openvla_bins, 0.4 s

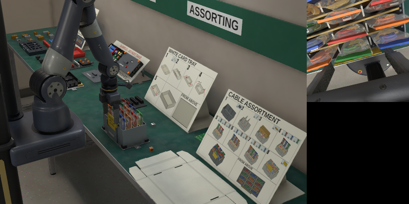R -183 60 1893, 0 90 43, 50 37 -78, 100. Base. Camera 1000, 0 -90 -44

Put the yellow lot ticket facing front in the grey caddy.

127 91 111 128 128 128 232 128 128 128
